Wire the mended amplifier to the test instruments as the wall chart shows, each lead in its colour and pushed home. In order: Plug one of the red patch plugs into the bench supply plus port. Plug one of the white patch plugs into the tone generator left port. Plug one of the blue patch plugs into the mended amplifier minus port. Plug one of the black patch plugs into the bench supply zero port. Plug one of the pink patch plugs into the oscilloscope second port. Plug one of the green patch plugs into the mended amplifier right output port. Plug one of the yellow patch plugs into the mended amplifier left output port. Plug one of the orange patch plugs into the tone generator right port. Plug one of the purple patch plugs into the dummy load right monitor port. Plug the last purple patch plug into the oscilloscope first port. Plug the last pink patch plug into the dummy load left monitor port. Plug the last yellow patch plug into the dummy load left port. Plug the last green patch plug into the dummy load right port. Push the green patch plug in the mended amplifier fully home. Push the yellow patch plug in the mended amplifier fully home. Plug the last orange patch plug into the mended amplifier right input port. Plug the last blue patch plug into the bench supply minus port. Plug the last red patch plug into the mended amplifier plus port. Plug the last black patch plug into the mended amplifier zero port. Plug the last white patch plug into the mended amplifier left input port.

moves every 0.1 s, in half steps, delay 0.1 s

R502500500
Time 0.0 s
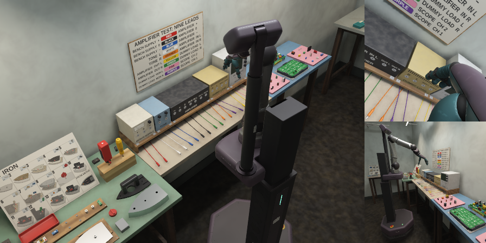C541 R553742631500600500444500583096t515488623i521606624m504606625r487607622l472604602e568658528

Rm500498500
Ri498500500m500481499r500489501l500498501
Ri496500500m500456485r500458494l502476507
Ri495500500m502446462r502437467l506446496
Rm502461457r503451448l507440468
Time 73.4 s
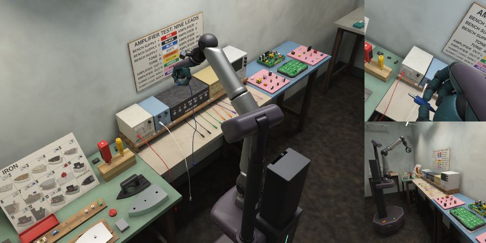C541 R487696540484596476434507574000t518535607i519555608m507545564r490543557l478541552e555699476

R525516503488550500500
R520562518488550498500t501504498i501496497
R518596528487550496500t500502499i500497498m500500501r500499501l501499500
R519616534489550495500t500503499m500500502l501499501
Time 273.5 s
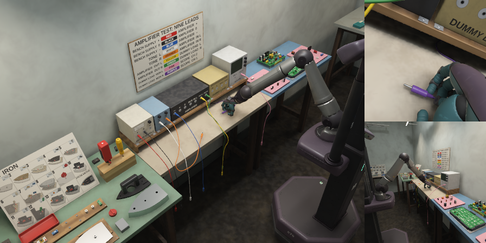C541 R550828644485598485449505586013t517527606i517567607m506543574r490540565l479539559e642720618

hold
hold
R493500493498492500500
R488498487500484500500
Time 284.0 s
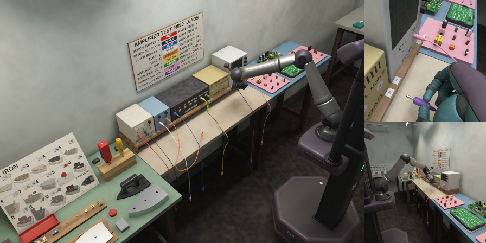C541 R565800674470592525576507565000t518534606i519555608m506544566r490542559l478541553e642722620

R464500545480506484500r500501499
R478500533t500504498i501495497l500501499
Ri501496497m500501499
R499498506
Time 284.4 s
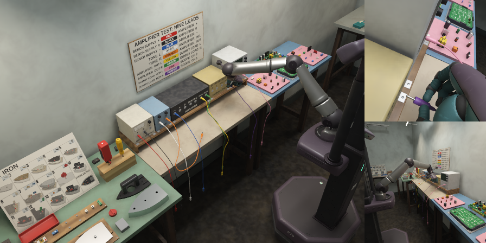C541 R559801680478596517578507562000t518534606i519555608m506544565r490543558l478541552e634731625

Rt500504499
hold
hold
hold
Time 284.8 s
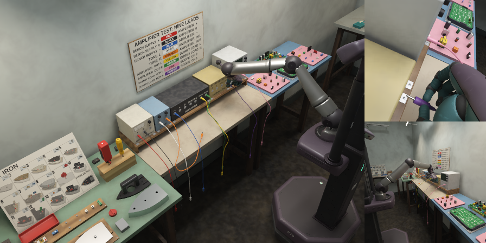C541 R559801680479596516578507562000t518535607i519555608m506545564r490543558l478541552e633732625

R496498502
R493496507
R491496511
R491494511
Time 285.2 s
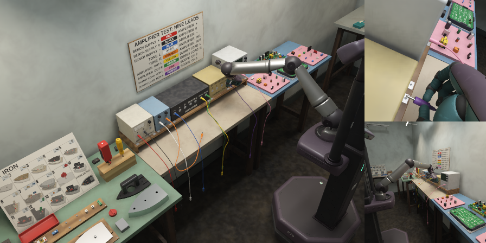C541 R558800681479596516578507562000t518535607i519555608m506545564r490543558l478541552e632734625

R495496509
Ri501495497
Rr500500499
hold
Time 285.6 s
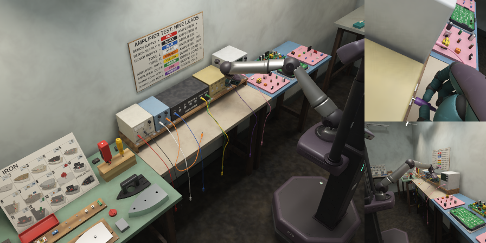C541 R557800682479596516578507562000t517535607i519555608m506545564r490543557l478541552e631735625

Rt501504498
Rt501505498i501494497m500500499
Rt502508496i502491495
R501496504t503514493i503487491m500500501
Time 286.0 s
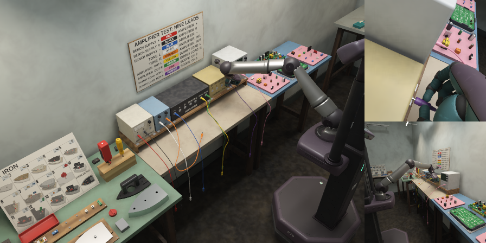C541 R557800682479596516578507562000t517535606i519555608m506545563r490543557l478541552e631735625

R497496506t504520488i504481486m500500501
R491496509t503520488i503481485m500500499
R489498511i505480485m500500499
R488498514
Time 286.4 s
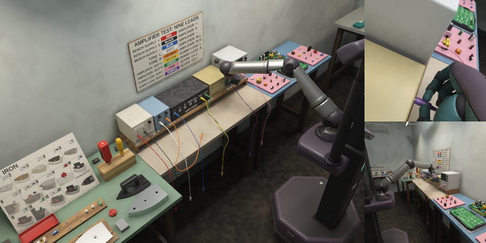C541 R556800683479596516578507562000t517536606i519555608m506545563r490543557l478541552e630735625

R487498512r499501499l500500499
R489498511
R489496511
R489496509
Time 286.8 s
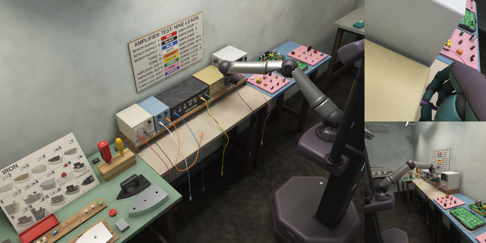C541 R555800684479596516578507562000t514537606i519555609m506545563r489543556l478541551e628738625

R489498507
R490498503
R490500503
R493500505
